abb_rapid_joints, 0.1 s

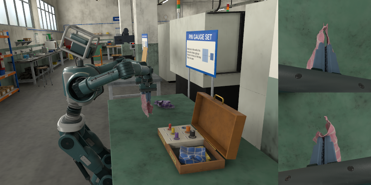R joints 115 30 -112 97 -69 79 -31, 463 -117 194, 0 1 -100, -100 -3 0, 3. L joints 104 30 -97 97 -78 89 -23, 463 100 196, 1 1 -100, 100 1 1, 2. Torso joints 368. Base. Camera 225 -1511 634, 12 96 -26, 99 -14 -5
T_ROB_R: MoveAbsJ [115.0,30.0,-112.4,97.5,-69.0,78.5,-30.6], vmax, fine, tool0;
T_ROB_R: g_MoveTo 2.5;
T_ROB_L: MoveAbsJ [104.1,29.5,-97.3,96.5,-78.3,88.7,-23.3], vmax, fine, tool0;
T_ROB_L: g_MoveTo 2.5;
Set_torso [367.8];
Set_base [0.0,0.0,0.0];

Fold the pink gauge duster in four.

T_ROB_R: MoveAbsJ [115.0,30.0,-112.4,97.5,-69.1,78.5,-30.6], vmax, fine, tool0;
T_ROB_R: g_MoveTo 4.4;
T_ROB_L: MoveAbsJ [104.0,29.6,-97.4,96.5,-78.4,88.6,-23.4], vmax, fine, tool0;
T_ROB_L: g_MoveTo 5.3;
